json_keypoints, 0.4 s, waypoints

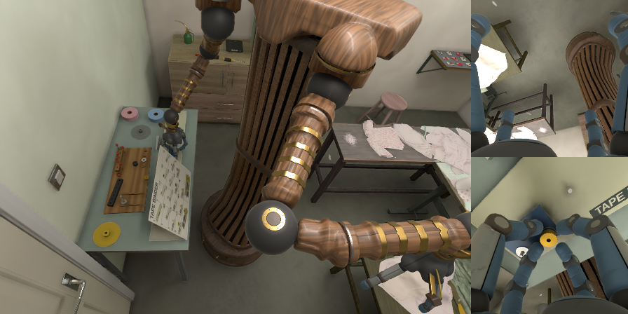R 197 -456 46, -1 0 -100, -81 58 0, 34, tips 0 -27 178, 27 0 178, 0 27 179, -27 0 179. L 218 690 601, 0 0 -100, 94 -34 0, 195, tips 0 110 179, 110 0 179, 0 -110 179, -110 0 179. Base. Camera 734 451 1339, -48 -38 -79, -71 70 10
{"right": {"points": [197.8, -455.7, 166.0, 219.2, -472.0, 46.0, 175.1, -440.4, 46.1], "thumb": [0.0, -26.7, 178.5], "index": [26.8, 0.2, 178.4], "middle": [0.3, 27.2, 178.6], "ring": [-27.0, 0.0, 178.8]}, "left": {"points": [218.4, 690.3, 721.4, 319.5, 653.4, 601.3, 117.1, 727.0, 601.4], "thumb": [0.0, 109.7, 178.8], "index": [109.8, 0.0, 178.8], "middle": [0.0, -109.8, 178.8], "ring": [-109.8, 0.0, 178.8]}, "base": [0.0, 0.0, 0.000]}

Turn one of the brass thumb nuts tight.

{"right": {"points": [197.5, -456.8, 166.2, 224.0, -451.0, 46.2, 170.6, -461.7, 46.3], "thumb": [0.0, -26.6, 178.9], "index": [27.1, 0.2, 178.3], "middle": [0.4, 27.3, 178.6], "ring": [-26.5, -0.3, 178.9]}, "left": {"points": [218.7, 690.1, 721.5, 319.8, 653.2, 601.4, 117.4, 726.8, 601.5]}}
